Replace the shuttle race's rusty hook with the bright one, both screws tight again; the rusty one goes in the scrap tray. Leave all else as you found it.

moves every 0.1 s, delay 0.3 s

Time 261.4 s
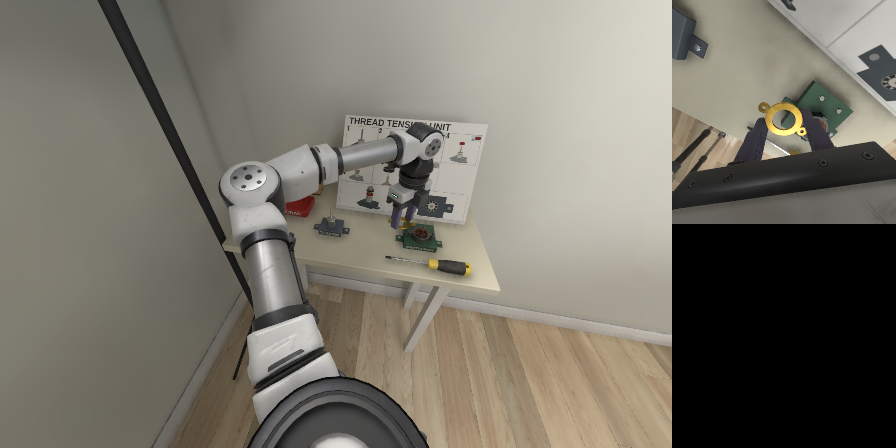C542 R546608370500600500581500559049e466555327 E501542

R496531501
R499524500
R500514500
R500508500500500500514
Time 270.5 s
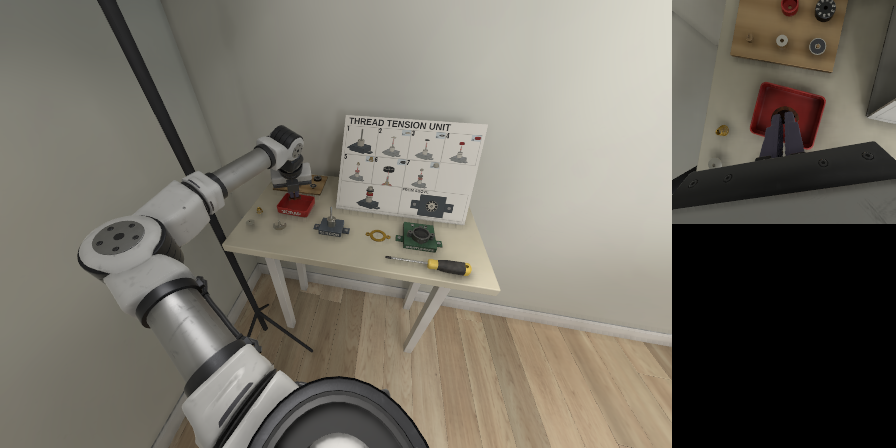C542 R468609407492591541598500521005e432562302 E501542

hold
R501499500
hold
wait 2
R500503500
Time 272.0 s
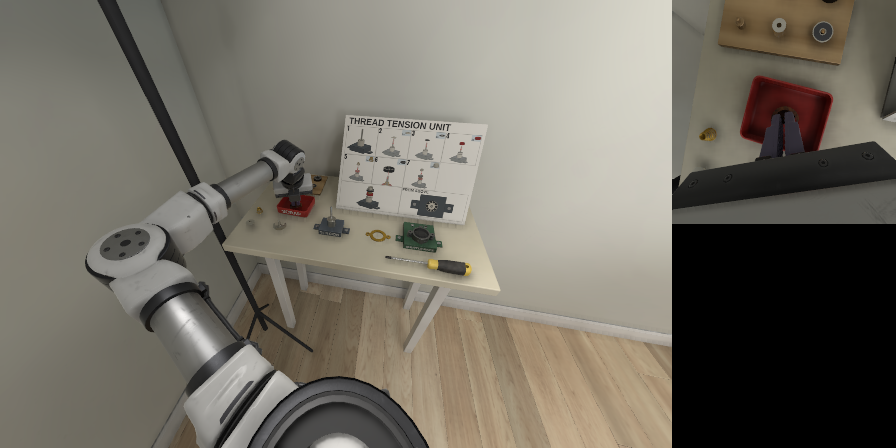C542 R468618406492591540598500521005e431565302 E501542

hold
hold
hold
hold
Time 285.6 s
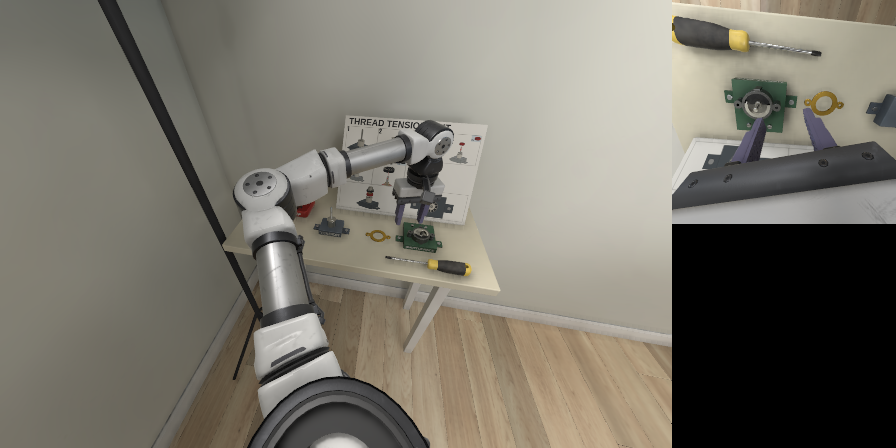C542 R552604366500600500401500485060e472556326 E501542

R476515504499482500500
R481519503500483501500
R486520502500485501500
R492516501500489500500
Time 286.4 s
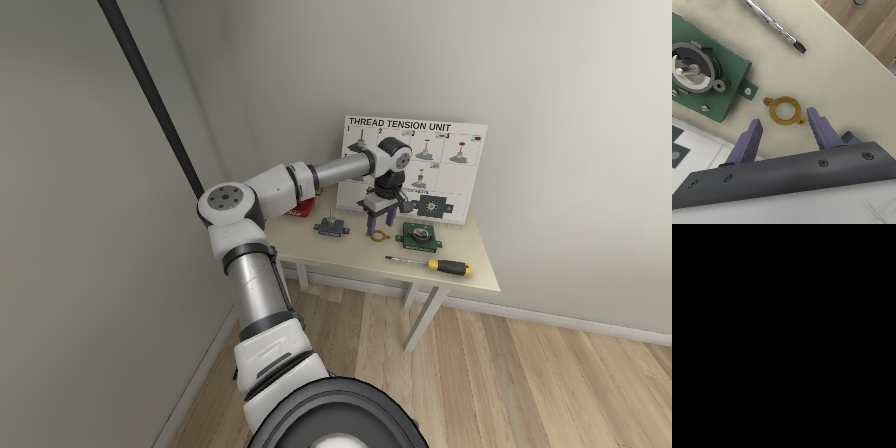C542 R535615369500600500418500442063e458560321 E501542

hold
R500503500
R500506500
R500510500
R500512500500501499500
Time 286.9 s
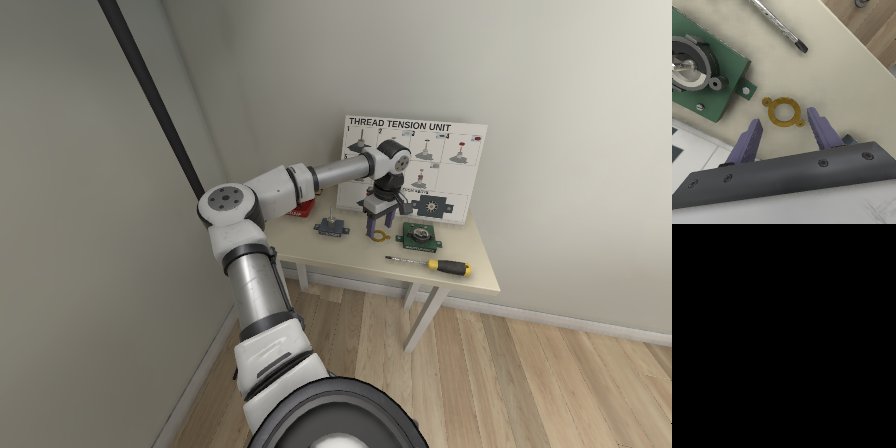C542 R535616369500600500420500441063e458560321 E501542

R500510500
R500506500
hold
R500501500
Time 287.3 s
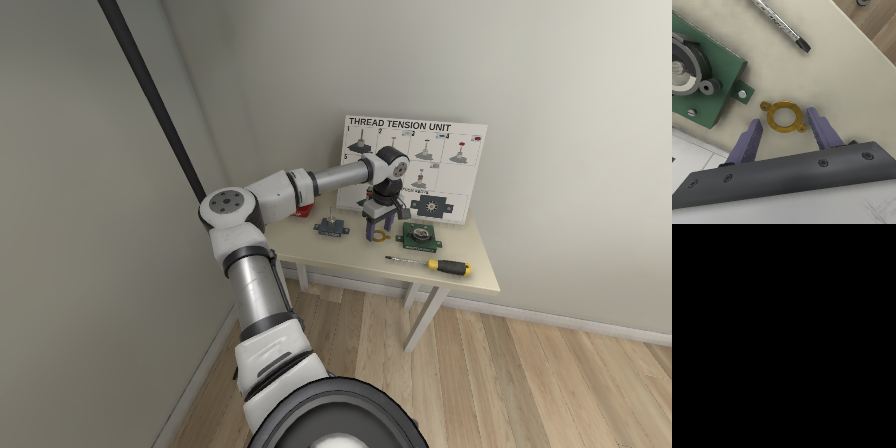C542 R535620369500600500419500441063e458562321 E501542

R500500500500500500460
R500500500500500500460
R500500500500500500460
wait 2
R500500500500500500460
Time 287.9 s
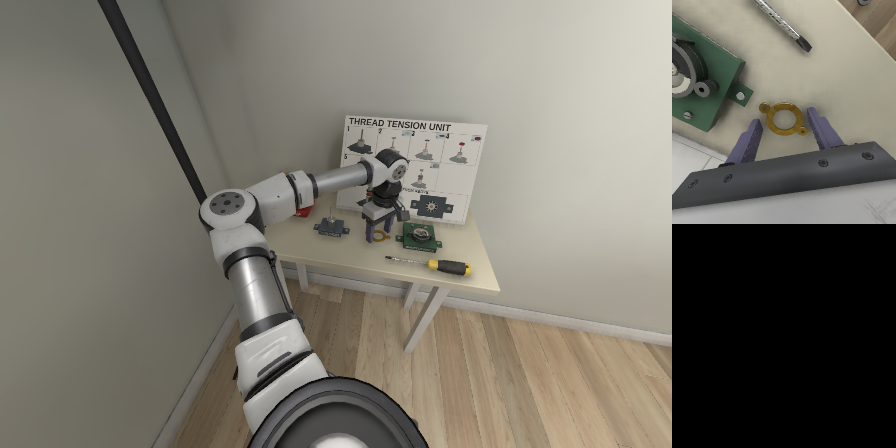C542 R535621369500600500419500441063e458563321 E501542

R500499500500500500490
R500495500500500500490
R500489500500500500490
R500487500
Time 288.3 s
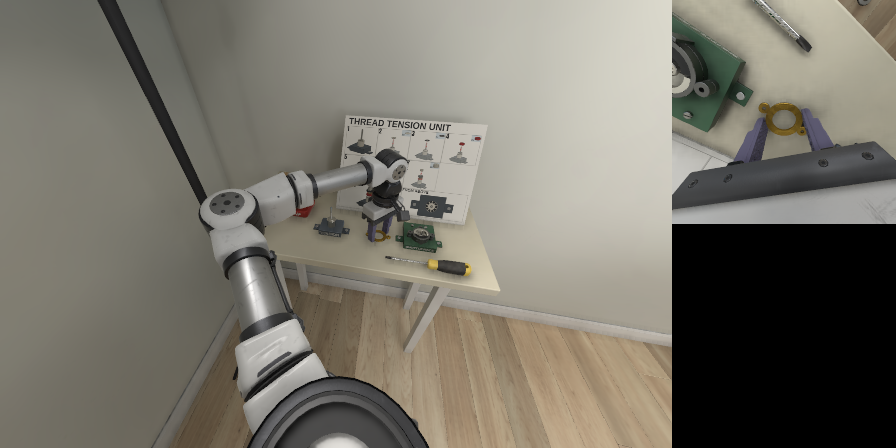C542 R535621369500600500419500441049e458563321 E501542

R500488500
R500492500
hold
hold
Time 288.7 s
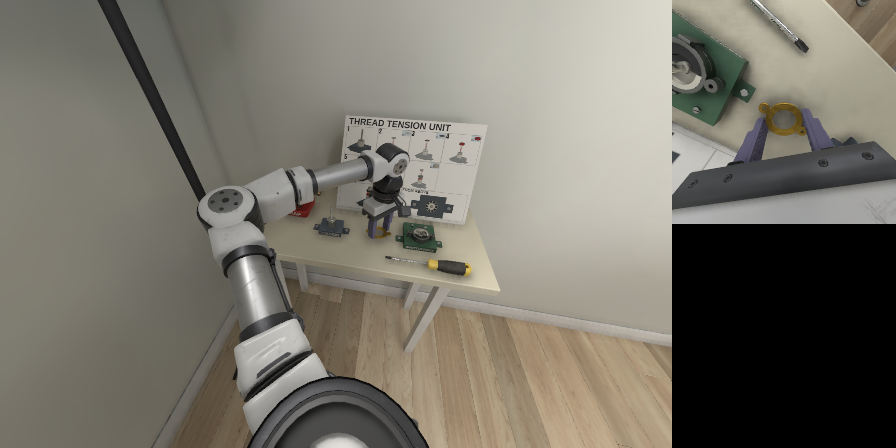C542 R535617369500600500419500441049e458561321 E501542

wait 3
R502495500
R505489499
R511481498
R517477496
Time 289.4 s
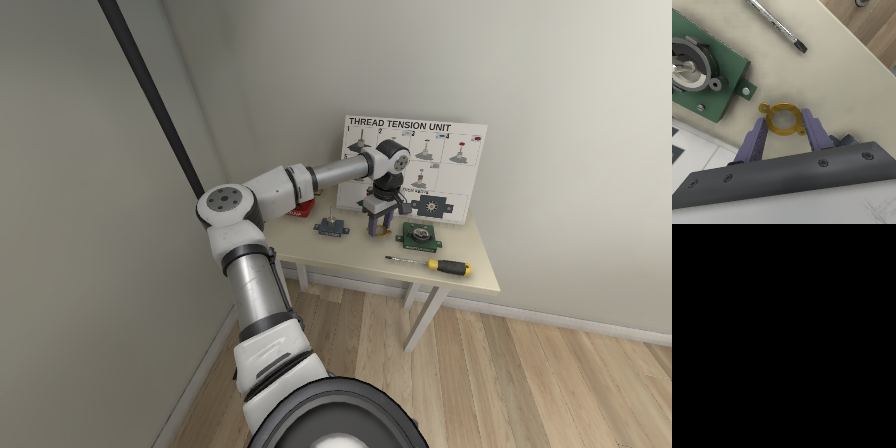C542 R535615369500600500419500441049e458560321 E501542

R528482494
R537491493500499501500
R541497492
R541500492
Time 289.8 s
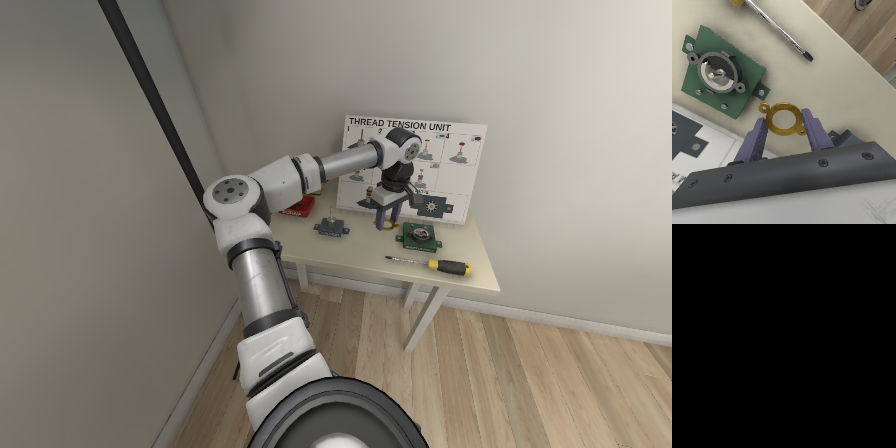C542 R540607368500600500419500441049e461557322 E501542

R537503492
R531506494
R518507497
R506507499
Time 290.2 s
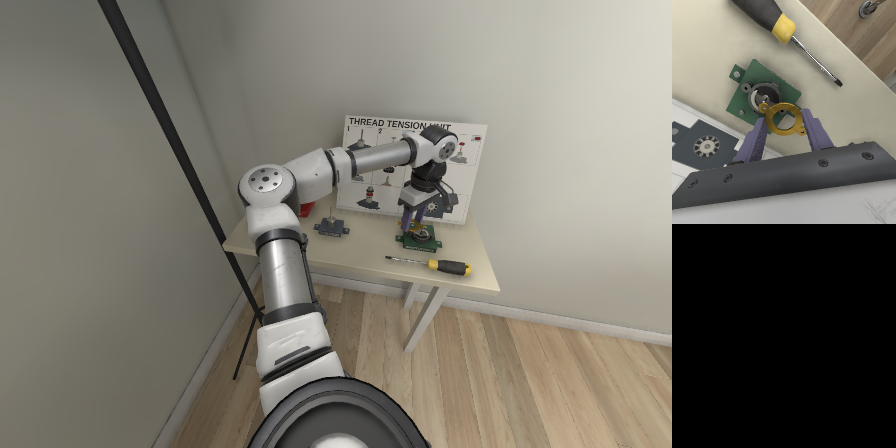C542 R558606365499600500420499441049e474555327 E501542

R500505500
hold
hold
hold
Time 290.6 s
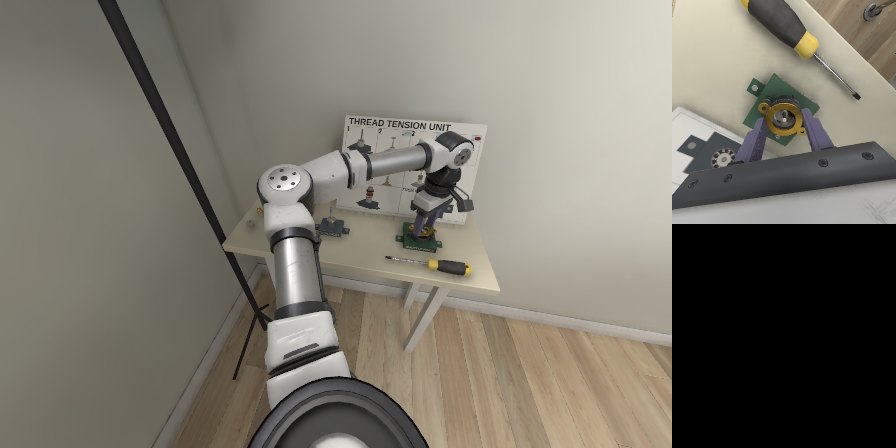C542 R564609364499600500420499441049e481556329 E501542

hold
hold
R499499500
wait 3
R500502500
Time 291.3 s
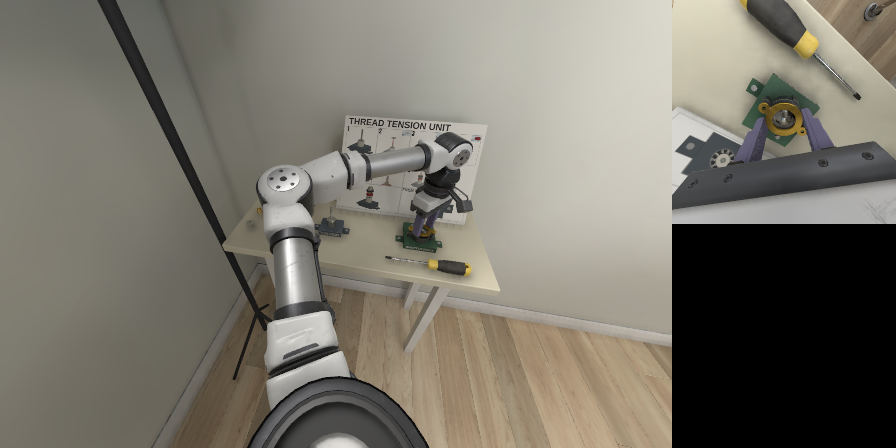C542 R564609364500600500420500441049e480556329 E501542

R500504500
R500506499
R500506499
R500505500
hold
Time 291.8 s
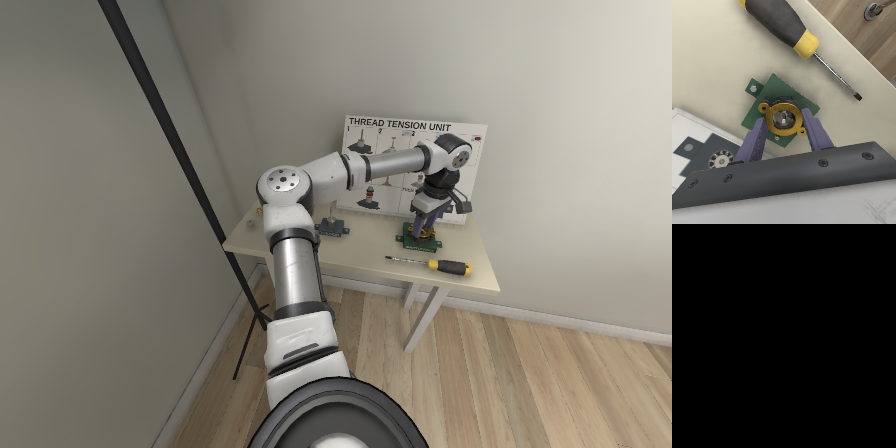C542 R564610364500600500420499441049e480556329 E501542

hold
R500502500501500500511
hold
hold
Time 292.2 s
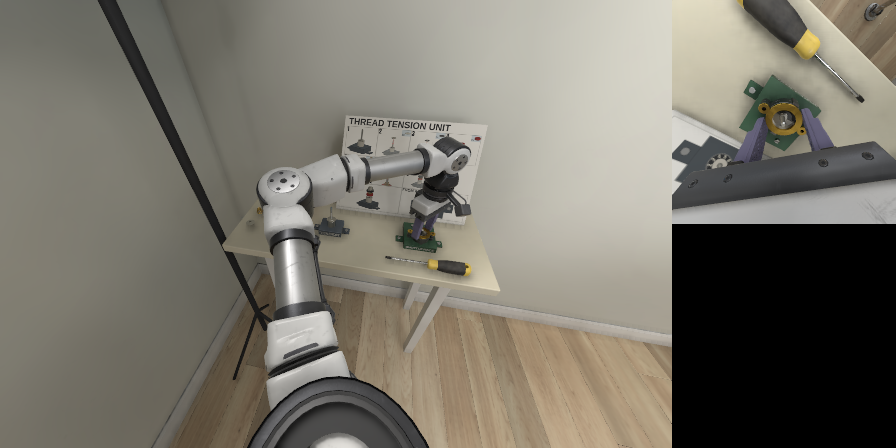C542 R564612363500600500420499441049e480557329 E501542

hold
hold
hold
hold
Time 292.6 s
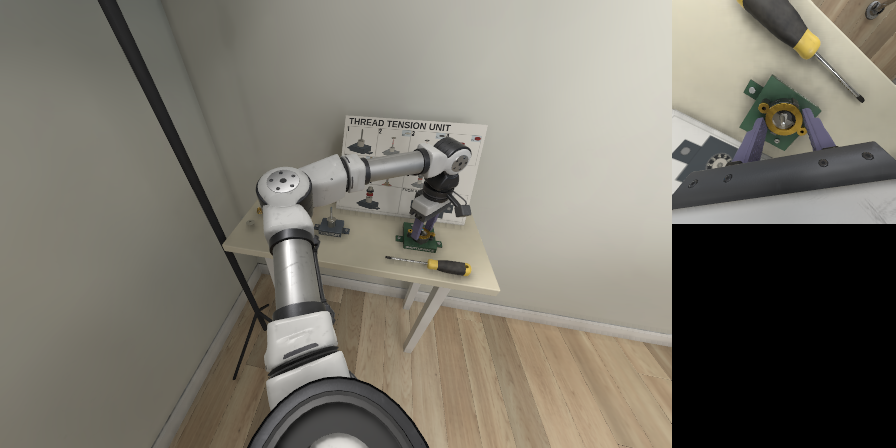C542 R564612363499600500420500441058e480557329 E501542

hold
hold
hold
hold
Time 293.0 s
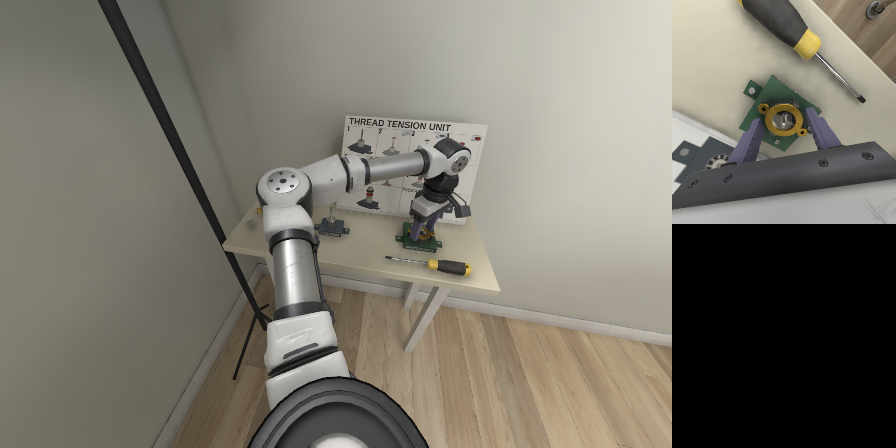C542 R564612363500600501420500441060e480557329 E501542

hold
hold
hold
hold
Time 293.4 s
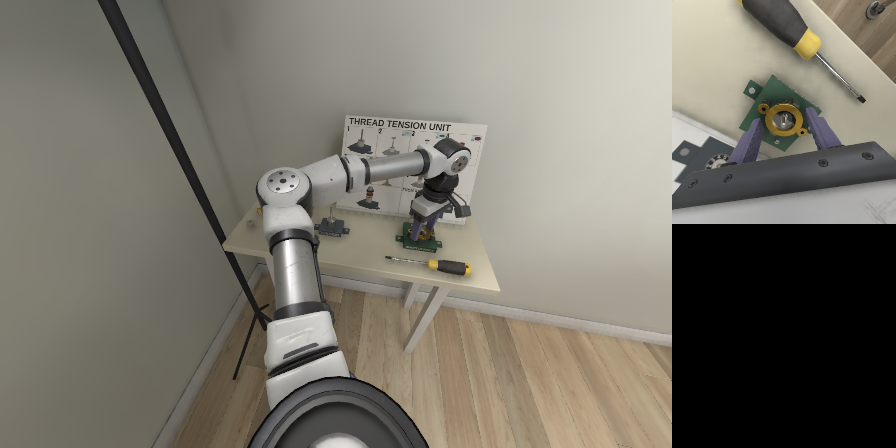C542 R564612363500600501420500441060e480557329 E501542

hold
hold
hold
R500500501
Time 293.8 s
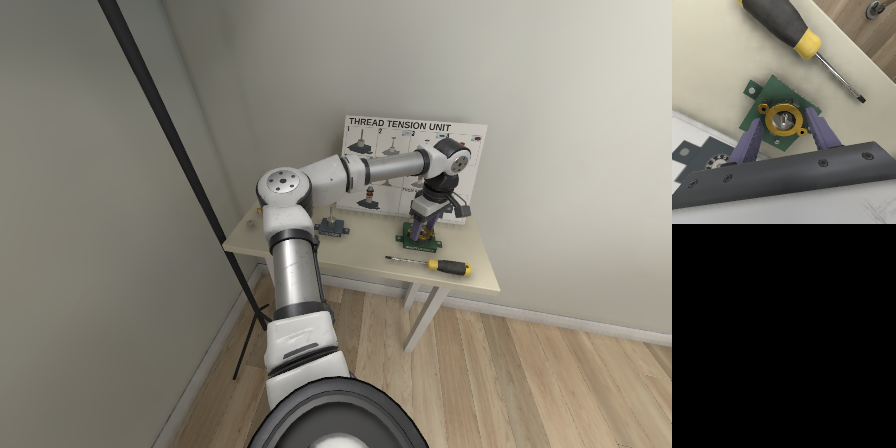C542 R564612363500600501420500441060e480557329 E501542

R500500501500500500460
R500500500500500500460
R500500500500500500460
hold
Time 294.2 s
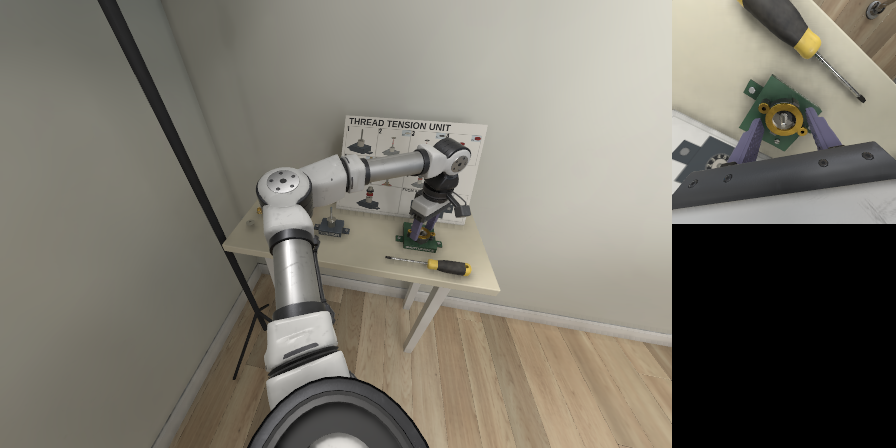C542 R564612364500600501420500441060e480557329 E501542

R500500500500500500460
R500500500500500500490
R500500500500500500490
R500500500500500500490
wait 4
R500499501
R500498501500499500500
hold
hold
R500498501500499500510
R500498501500499500506
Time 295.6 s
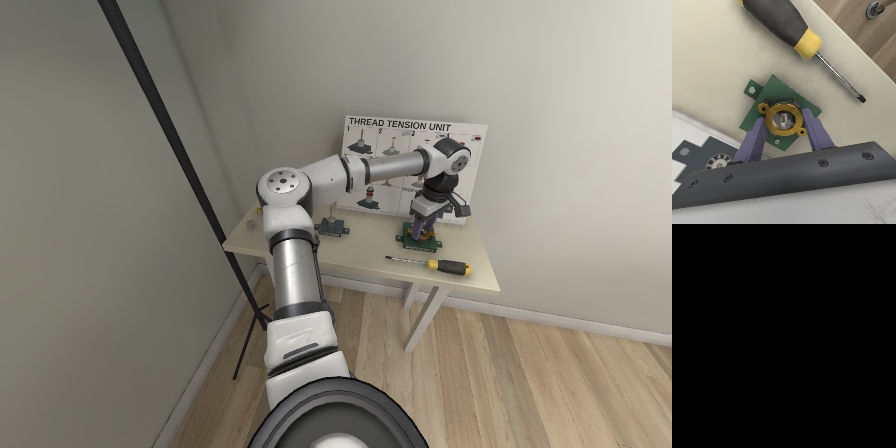C542 R564612364500600500420500441050e480557329 E501542

hold
hold
hold
hold
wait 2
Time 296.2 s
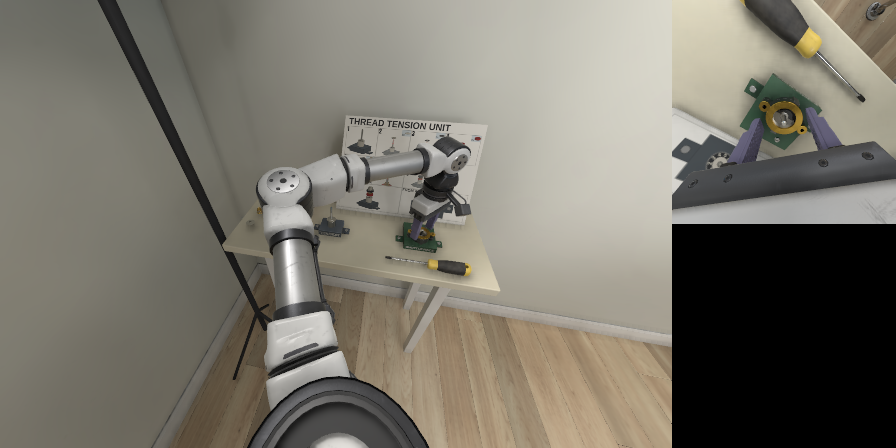C542 R564612364500600500420500440060e480557329 E501542

hold
R500497500
R500493500500499500473
R501489502500495500500
R503489505500489500469
R507493509500485500500
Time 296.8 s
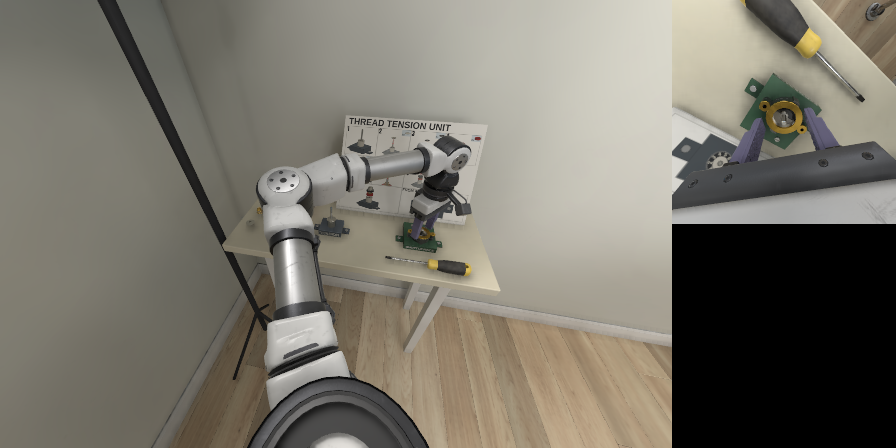C542 R564611364500600500420500440056e480557329 E501542

R510497513500483500482
R511500515500483500500
R510501515500482500500
R509502514500482500500
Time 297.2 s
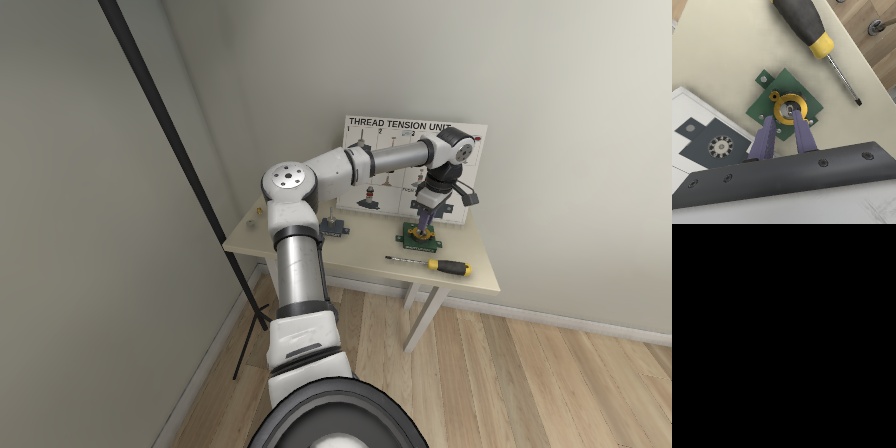C542 R566607367500600500432500427021e483555329 E501542

R508504512501482500497
R505510508501483500500
R503514504500483499500
R501516501500483499500
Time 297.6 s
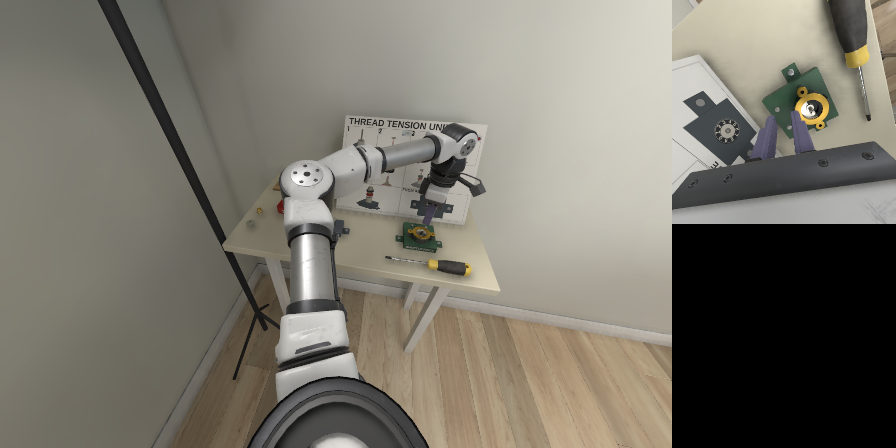C542 R570608373500600500453499412018e489555330 E501542

R500515500500485500500
R500512500500489500500
R500508500500493500500
hold
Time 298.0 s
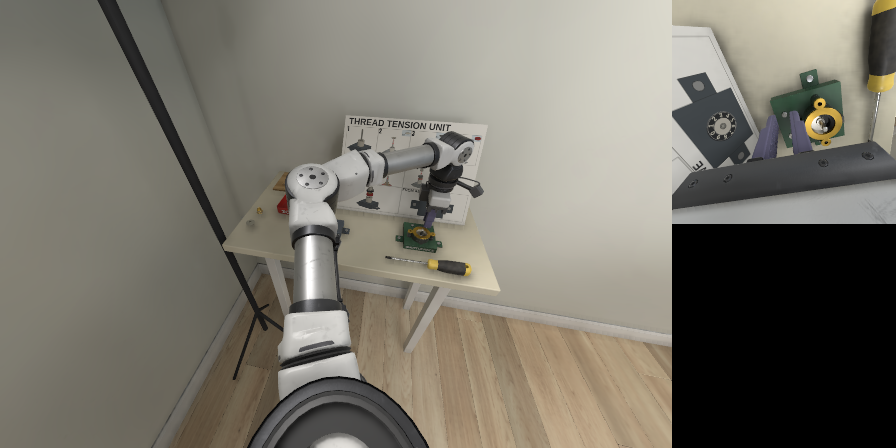C542 R571614374500600500477500403018e491557331 E501542

hold
R500500500500500500482
hold
hold
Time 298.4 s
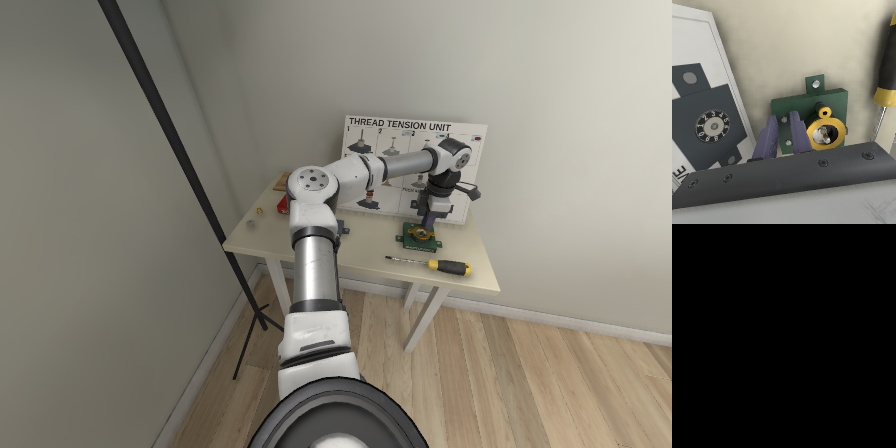C542 R571616374500600500486500401018e491558331 E501542

hold
R500499500
R500497500
R500494500
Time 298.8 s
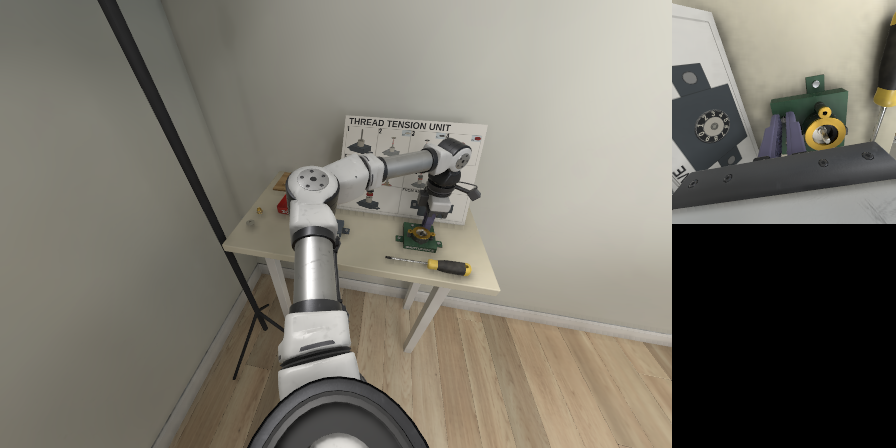C542 R571616374500600500486500401008e491558331 E501542

R500492500
R500492500
hold
hold
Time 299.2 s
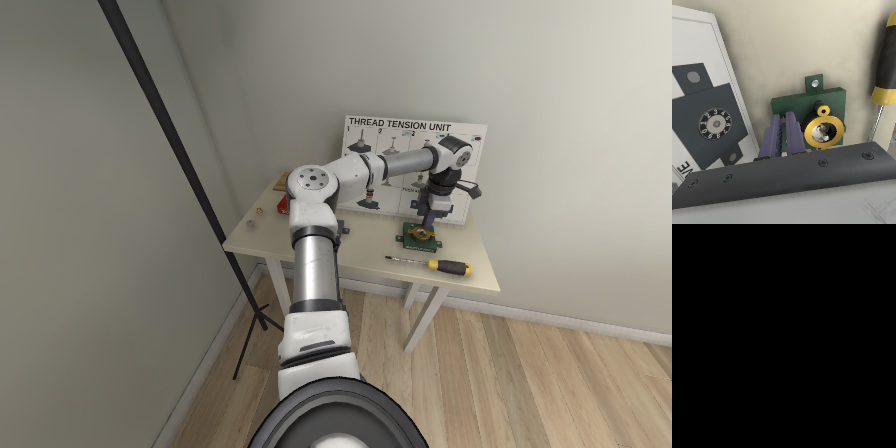C542 R571615374500600500486500401008e491557331 E501542

R500500500
hold
R500499500
R500497500500498500500
R500494500500496500500
R500489498500493500500
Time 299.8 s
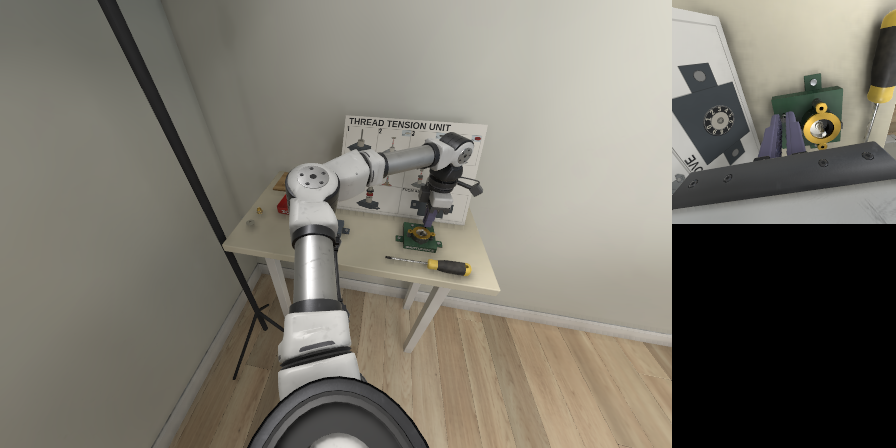C542 R571613374500600500486500401008e491556331 E501542

R500486495500489500500
R500489487500486500500
R501494479500484500500
R501497476500485500500
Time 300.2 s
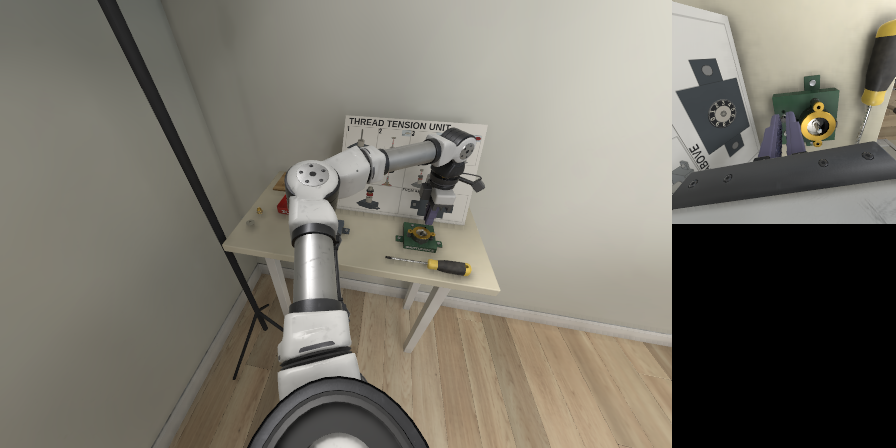C542 R571610374500600500494500400008e491555331 E501542

R501499477500487500500
R500501484500490500500
R500502492500494500500
hold
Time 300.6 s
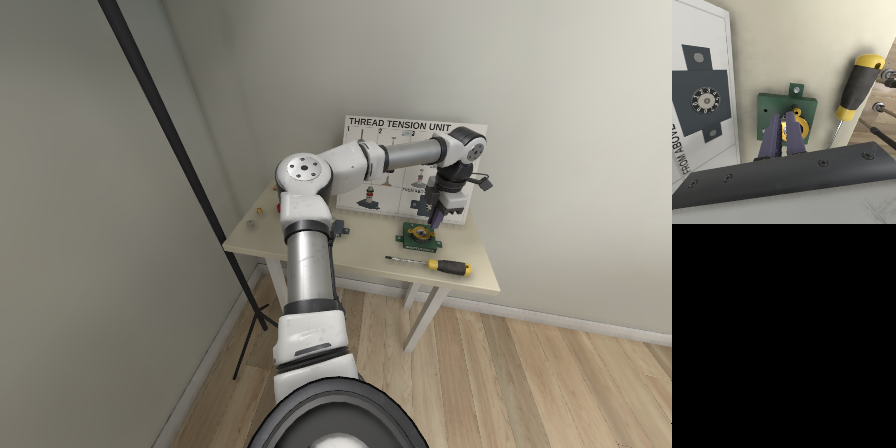C542 R571607365500600500516500401008e489551329 E501542

R501501499
hold
hold
R499501500
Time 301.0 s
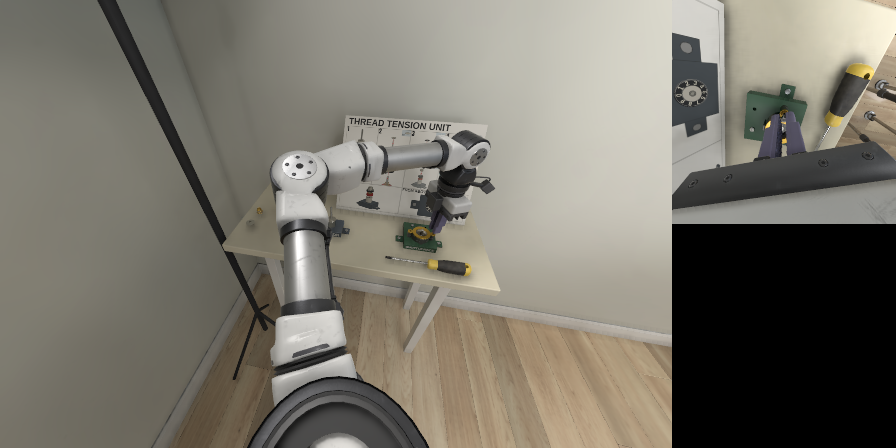C542 R571608362500600500523500403008e487550329 E501542

R499502500
R500503500
R500503500
R500503500
hold
